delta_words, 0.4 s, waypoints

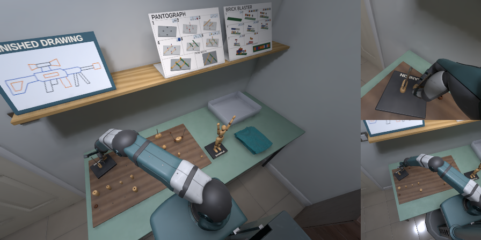R -536 853 437, -15 94 -31, -53 19 83, 5, tips 16 33 124, 16 60 126, 7 45 63. Base. Head -28 47. Camera 947, 0 73 68, 100 0 0

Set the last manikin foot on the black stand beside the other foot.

R down 44 tipaway 0 close 5t501510497i501490497m500500500
